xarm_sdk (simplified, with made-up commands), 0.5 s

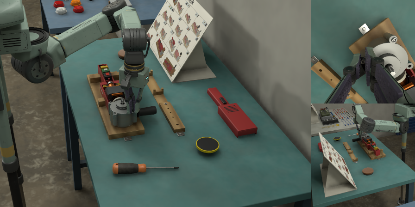R 522 -241 101, 0 0 -100, -79 61 0, 8. Base. Camera 178 -1494 974, 26 79 -55, 95 -30 3
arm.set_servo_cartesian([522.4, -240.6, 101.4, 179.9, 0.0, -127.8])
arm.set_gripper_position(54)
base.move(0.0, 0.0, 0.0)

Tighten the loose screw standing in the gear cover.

arm.set_servo_cartesian([522.1, -239.8, 101.4, 179.9, 0.2, -146.3])
arm.set_gripper_position(0)
base.move(-0.1, 0.0, 0.0)
